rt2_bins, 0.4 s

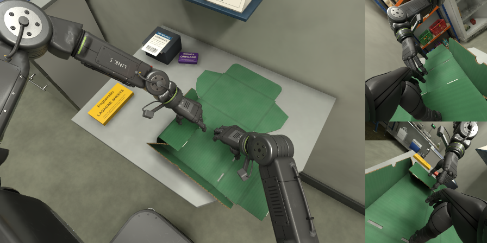R 516 -71 76, 3 6 -100, 16 98 6, 75, tips 13 -4 105, 18 83 105, 3 83 105, -10 83 102, -23 83 88. L 507 54 92, 0 -5 -100, -27 96 -5, 47, tips 13 1 104, 13 -81 104, 5 -37 63, -8 -34 55, -18 -33 50. Base. Camera 267 -164 751, 32 34 -89, 61 -79 -8

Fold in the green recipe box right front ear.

0 128 128 127 128 128 128 19 128 128 128 128 128 128 128 128 128 128 128 128 128 128 128 128 127 128 129 127 128 96 128 128 128 128 128 128 128 128 128 128 128 128 128 128 128 128 128 128
